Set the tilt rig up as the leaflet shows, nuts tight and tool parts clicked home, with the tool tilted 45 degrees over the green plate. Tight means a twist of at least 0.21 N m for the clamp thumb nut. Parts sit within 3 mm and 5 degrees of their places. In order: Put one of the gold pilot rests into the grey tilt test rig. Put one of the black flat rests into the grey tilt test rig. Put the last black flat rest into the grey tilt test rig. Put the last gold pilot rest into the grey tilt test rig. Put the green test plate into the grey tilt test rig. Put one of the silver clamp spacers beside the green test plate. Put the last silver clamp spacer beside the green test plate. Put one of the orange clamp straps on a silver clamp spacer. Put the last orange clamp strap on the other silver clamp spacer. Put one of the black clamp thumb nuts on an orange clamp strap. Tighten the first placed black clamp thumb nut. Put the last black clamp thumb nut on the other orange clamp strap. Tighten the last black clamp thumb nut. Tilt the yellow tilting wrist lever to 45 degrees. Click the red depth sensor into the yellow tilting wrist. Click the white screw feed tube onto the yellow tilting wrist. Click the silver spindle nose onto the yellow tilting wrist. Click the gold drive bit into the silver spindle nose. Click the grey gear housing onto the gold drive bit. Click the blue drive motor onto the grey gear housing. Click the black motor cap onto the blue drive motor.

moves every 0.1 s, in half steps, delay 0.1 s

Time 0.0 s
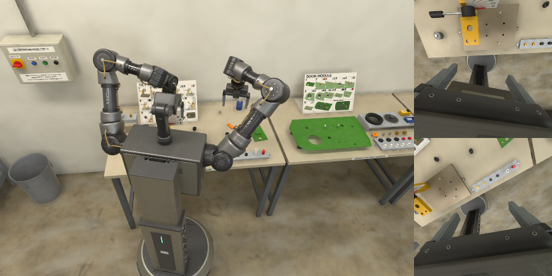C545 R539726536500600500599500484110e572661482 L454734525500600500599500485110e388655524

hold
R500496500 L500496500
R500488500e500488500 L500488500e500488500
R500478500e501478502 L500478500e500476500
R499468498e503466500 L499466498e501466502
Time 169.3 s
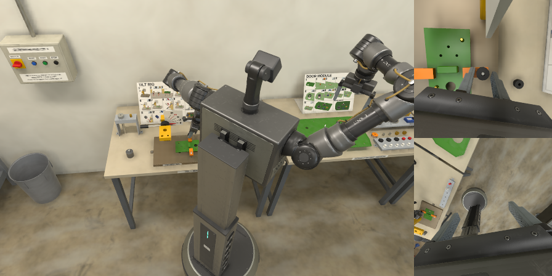C545 R654675480500600500578500438110e655611417 L474820574466594497492500600036e453714579

L499500498500396500500
L502500499500398500481
L502498499500422500500
L502498499500462500500
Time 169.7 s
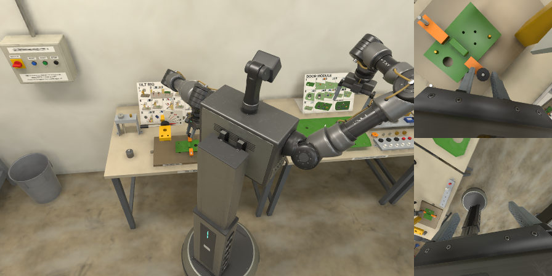C545 R653675481500600500578500438110e655611417 L474821574476594475427500568027e449713578

hold
hold
hold
L500498500500516500500
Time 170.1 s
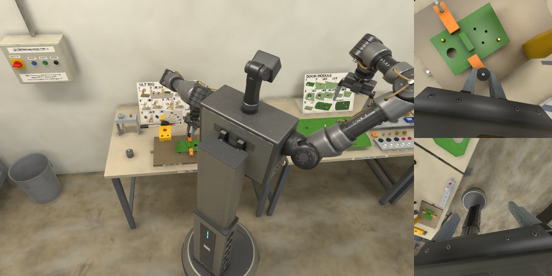C545 R653675481500600500578500438110e655611417 L474821574479594473421500561026e449713578

L500498500500532500500
L500498500500538500500e511498507
L500498500500538500500
L500498500500538500500
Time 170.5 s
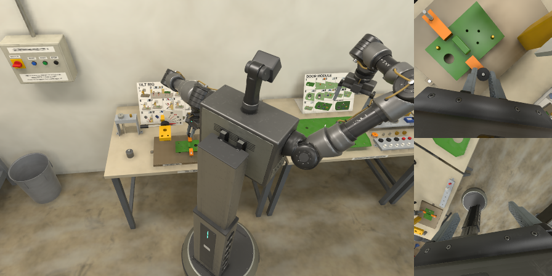C545 R654675481500600500578500438110e655611417 L474821574472594479438500579026e451713579

L500498500500538500500
L500498500500538500500
L500498500499540498500
L500498500499538498500
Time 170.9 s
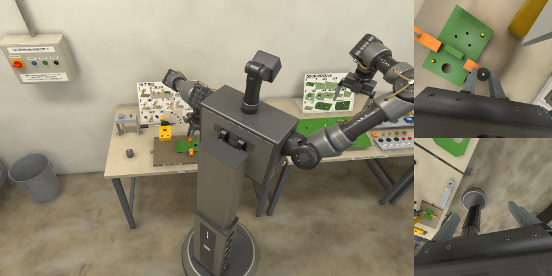C545 R653675480500600500578500438110e655611417 L474821574468594487463500593026e453714579

L500498500500538500500
L500498500500538500500
L500498500499538498500
L500498500500538500500
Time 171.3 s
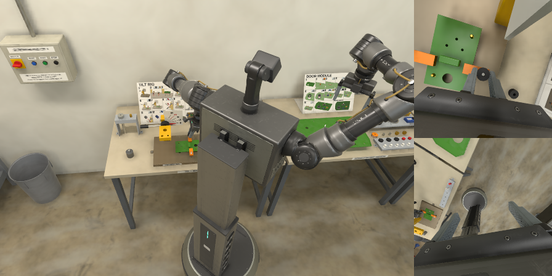C545 R653675481500600500578500438110e655611417 L474821574466594497490500599026e454715579

L500498500500538500500
L500498500500538500500e503494503
L500498500500538500500
L501498502500538500500
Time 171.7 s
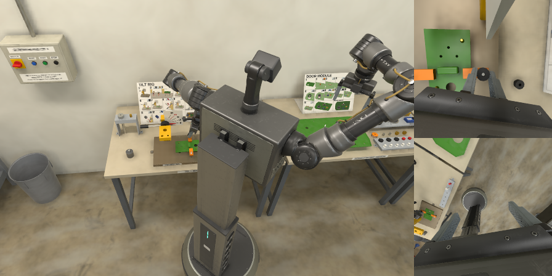C545 R654675480500600500578500438110e655611417 L474821574466594506518500598026e454714580

L501498502500538500500
L501498502500538500500
L501498502500538500500
L501498502498538501500
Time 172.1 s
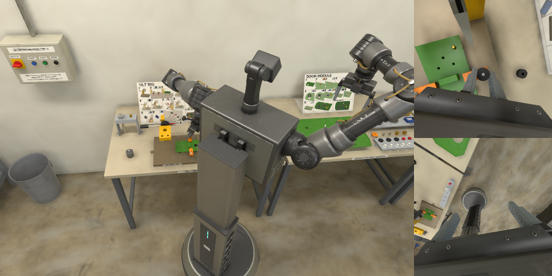C545 R653675480500600500578500438110e655611417 L474821574469594514541500591026e453714579

L501498502498538501500
L501498502500538500500
L501498502500538500500
L501498502500540500500
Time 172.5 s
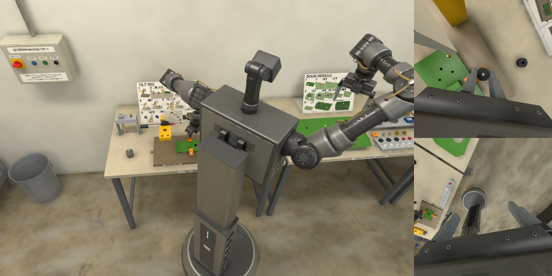C545 R653675480500600500578500438110e655611417 L474821574474594523566500575026e448713577

L501498502500538500500
L501498502500524500500
hold
hold
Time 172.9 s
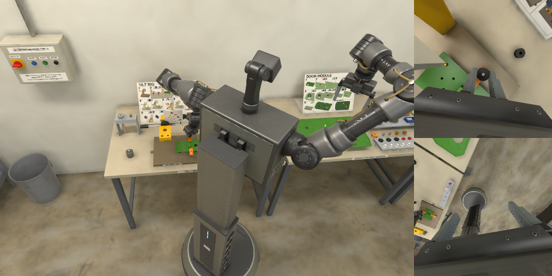C545 R653675480500600500578500438110e655611417 L474821574479594527578500563026e445712576

L500500500500500500500
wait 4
L501500502500508500500
L500498503500518500500
hold
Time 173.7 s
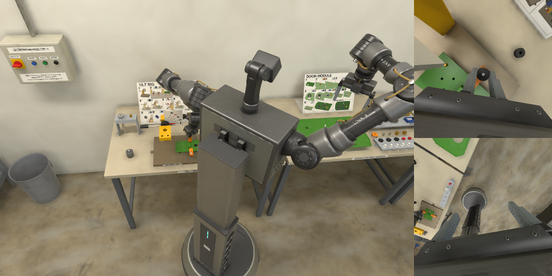C545 R654675480500600500578500438110e655611417 L474821574479594527580500560026e444711575

L500498503501508502500
hold
hold
L500500500500500500500
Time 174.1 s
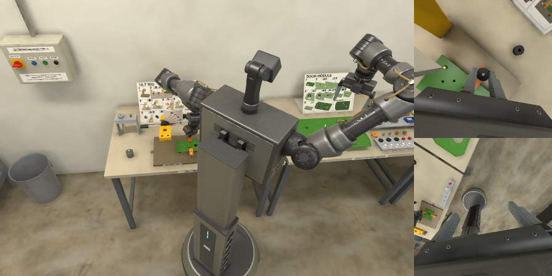C545 R653675480500600500578500438110e655611417 L474821574481594528582500557026e443711575

hold
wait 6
L500500500500500500514
L500500500500500500511
hold
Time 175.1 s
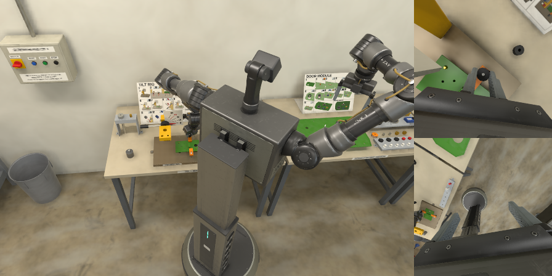C545 R654675480500600500578500438110e655611417 L474821574481594528582500557036e443711575

hold
hold
L500490500500502500500
L501474502
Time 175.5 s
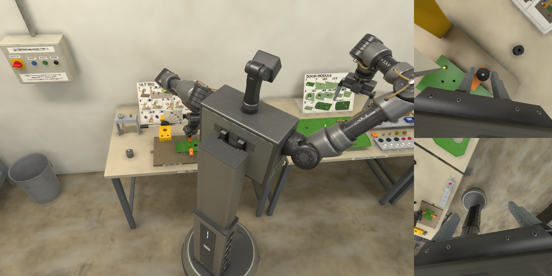C545 R654675480500600500578500438110e655611417 L474820574481594528583500556037e443711575

L515464506499498498500
L536462509498492494500
L559468524494482489500
L571476543491474486507
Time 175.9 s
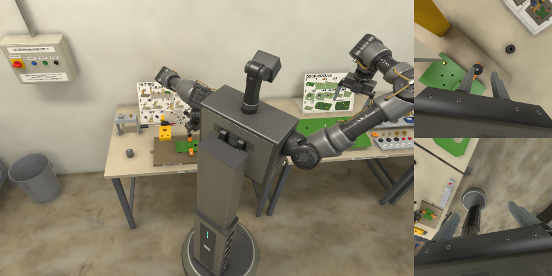C545 R653675480500600500578500438110e655611417 L481813576483595525579498561037e445708577

L570488564489468483500
L556500578486464480500
L531514586485462481500
L507528585483464483500
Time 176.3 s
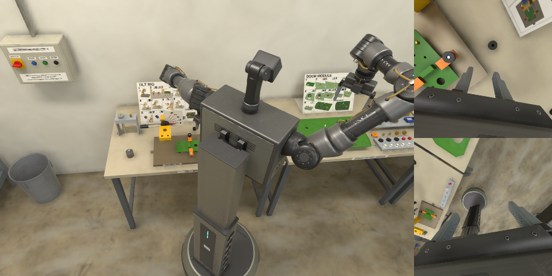C545 R654675480500600500578500438110e655611417 L492812589490598515564495577044e449707579

L481540572485466484500
L457544551487470487500
L448540527491478489500
L452534511495486494500
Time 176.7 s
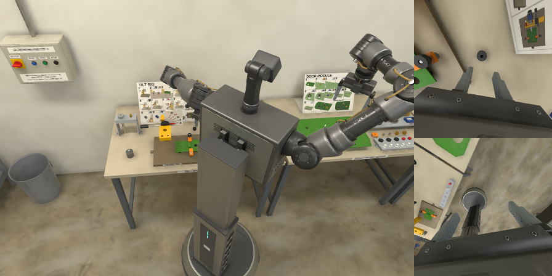C545 R654675481500600500578500438110e655611417 L486821603498600501542500591044e449709579

L470526501497492497500
L487520497
L499514498
hold
